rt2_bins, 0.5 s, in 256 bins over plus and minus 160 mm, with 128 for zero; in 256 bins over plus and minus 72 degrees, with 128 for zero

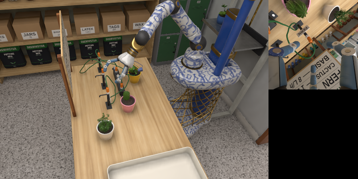R 683 226 211, 64 25 -73, 63 37 68, 92, tips 0 -51 147, 43 25 147, -53 31 144. Base. Camera 826 1039 953, -21 -67 -71, -97 26 5

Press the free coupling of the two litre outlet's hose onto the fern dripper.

0 87 112 184 128 128 128 93 128 128 128 128 128 128 138 122 131 128 128 128
